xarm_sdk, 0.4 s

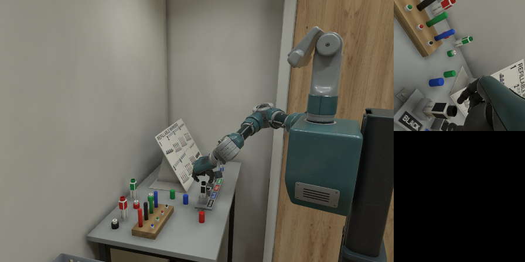R 482 -150 113, 13 -47 -87, 97 25 1, 23, tips 14 21 124, 15 74 125, 6 44 66, -10 42 59, -22 41 53. Base. Camera 1 799 617, 46 -85 -26, -88 -48 1
arm.set_servo_cartesian([482.4, -150.2, 112.5, 179.3, 29.0, 104.0])
arm.set_gripper_position(202)
arm.move_thumb(13.6, 21.1, 124.2)
arm.move_index(15.1, 74.0, 125.3)
arm.move_middle(6.4, 44.0, 66.0)
arm.move_ring(-9.8, 41.9, 59.4)
arm.move_little(-22.0, 40.7, 53.4)
base.move(0.0, 0.0, 0.0)

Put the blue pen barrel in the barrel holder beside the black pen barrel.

arm.set_servo_cartesian([515.6, -234.5, 126.7, 178.5, 21.9, 101.4])
arm.set_gripper_position(221)
arm.move_thumb(14.4, 19.0, 124.1)
arm.move_index(15.0, 75.1, 125.3)
arm.move_middle(6.4, 43.7, 73.4)
arm.move_ring(-9.8, 40.9, 65.0)
arm.move_little(-21.4, 39.5, 58.8)
base.move(0.0, -0.1, 0.0)
